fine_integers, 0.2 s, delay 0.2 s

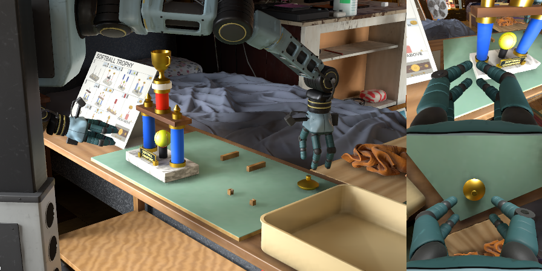R 197 -734 91, 0 1 -100, 96 28 0, 57, tips 19 -37 131, 19 37 131, -19 37 131, -19 -37 131. L 356 -150 95, 39 -86 -31, -91 -41 0, 5, tips 19 11 131, 19 -11 131, -19 -11 131, -19 12 131. Base. Camera -1317 -537 654, 95 6 -31, 7 -100 0
19726,-73379,9103,-18829,-25060,-121,5749,1865,-3669,13101,1857,3700,13091,-1857,3672,13066,-1857,-3743,13065,35587,-15029,9513,17931,-11573,12974,509,1858,1075,13100,1857,-1054,13091,-1857,-1128,13104,-1857,1167,13140,0,0,0

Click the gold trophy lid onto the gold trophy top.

19886,-73601,8499,-18725,-25186,-24,5718,1891,-3659,13132,1857,3712,13090,-1857,3733,13068,-1857,-3777,13084,35568,-15017,9490,17923,-11568,12978,524,1858,1090,13106,1857,-1080,13101,-1857,-1179,13163,-1857,1147,13152,-17,-16,-2
